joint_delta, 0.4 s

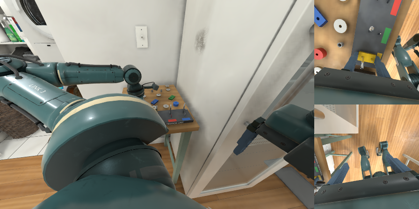R joints 111 5 -77 105 -66 98 -76, 283 56 167, 0 0 -100, 0 -100 0, 110. L joints 72 138 -76 139 102 -75 -15, 166 454 33, 12 -3 -99, -28 -96 0, 49. Torso joints 255. Base. Head 65 36. Camera 67 79 379, 34 73 -59, 90 -43 0

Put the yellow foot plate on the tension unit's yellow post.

L500500500500500500495512 B500500500 E500500
